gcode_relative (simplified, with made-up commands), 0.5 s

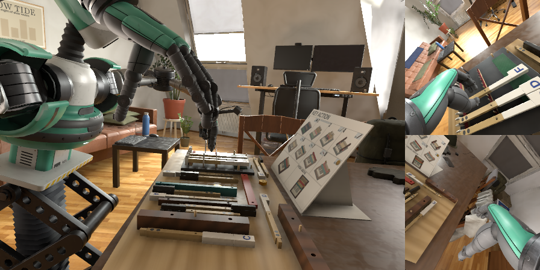R 418 -383 305, 1 0 -100, 100 -1 1, 96, tips 15 -12 123, 21 106 124, 4 106 125, -13 107 122, -28 104 102. L 484 328 89, 1 5 -100, 4 -100 -5, 17, tips 15 -31 125, 24 -63 125, 6 -63 126, -10 -40 66, -22 -39 58. Base. Camera 486 -734 352, -4 98 -20, 100 5 5

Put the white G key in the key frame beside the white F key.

T2 G91 G1 X-15.3 Y-109.4 Z12.8 A0.1 B0.9 C-1.1 S16.7
T2 M100 (little) 0.9 0.0 0.9
